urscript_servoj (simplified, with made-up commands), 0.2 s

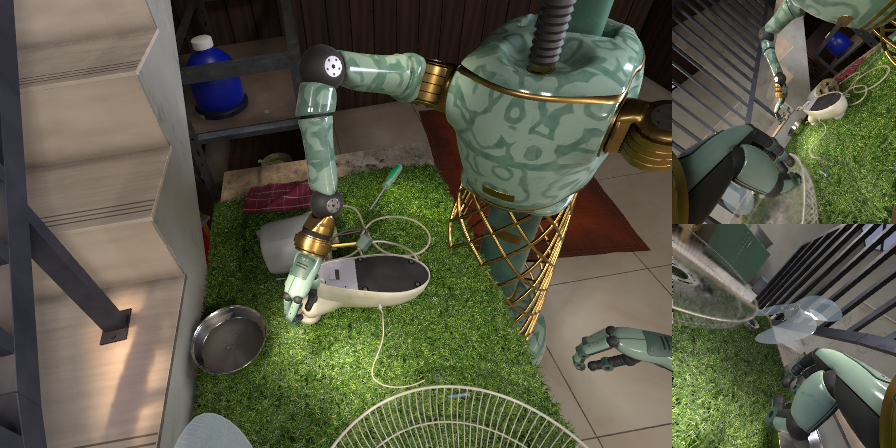R joints 121 23 15 104 6 29 -36, 494 -183 135, 20 2 -98, 97 11 20, 5, tips 14 26 91, 15 52 92, 5 37 62. L joints 71 91 82 106 160 45 76, 332 227 159, 21 -41 -89, -31 84 -45, 9, tips 13 -29 105, 17 -50 105, 3 -50 105. Torso joints 476. Camera 730 144 740, -52 -48 -71, -60 79 -10
right: servoj([2.1151, 0.4068, 0.2568, 1.8237, 0.1109, 0.5028, -0.6348])
right: rq_move(238)
right: set_thumb([0.014, 0.026, 0.091])
right: set_index([0.015, 0.052, 0.092])
right: set_middle([0.005, 0.037, 0.062])
left: servoj([1.2450, 1.5913, 1.4379, 1.8542, 2.7958, 0.7836, 1.3307])
left: rq_move(226)
left: set_thumb([0.013, -0.029, 0.105])
left: set_index([0.017, -0.050, 0.105])
left: set_middle([0.003, -0.050, 0.105])
set_torso([0.476])

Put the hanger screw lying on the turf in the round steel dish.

right: servoj([2.1421, 0.2937, 0.2903, 1.9459, 0.1691, 0.5587, -0.6234])
right: rq_move(237)
right: set_middle([0.004, 0.037, 0.062])
left: set_index([0.017, -0.051, 0.105])
